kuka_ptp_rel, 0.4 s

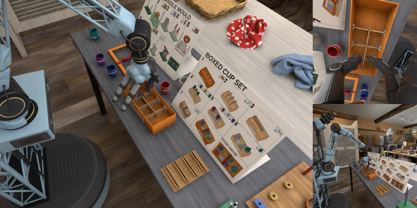R joints -24 15 -38 119 13 48 138, 581 -83 105, 2 0 -100, -93 -36 -2, 12, tips 0 -19 176, 30 126 155, 0 16 178, -30 126 155. Torso joints 335. Base. Camera 415 -714 863, 20 57 -80, 94 -33 0

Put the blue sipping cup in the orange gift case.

PTP_REL {A1 -3.60, A2 -12.35, A3 2.18, A4 7.49, A5 -11.06, A6 -11.86, A7 -10.26}
GRIP(12.6)
